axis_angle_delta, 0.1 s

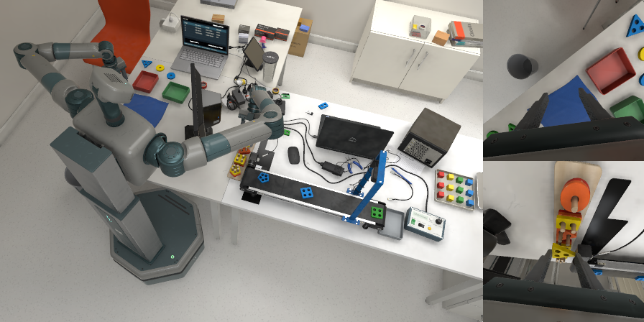R 496 -314 95, -68 -17 -71, 22 -97 2, 57. L 414 450 119, 0 -1 -100, 97 -23 0, 77. Base. Camera -401 -813 1627, 45 26 -86, 54 -84 3

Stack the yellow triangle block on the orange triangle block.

right position: -0.1 0.0 -0.9; rotation: 0.29 -0.70 -0.66 0.1; gripper: 4.7
left position: 0.0 0.0 0.0
base: 0.0 0.0 0.0
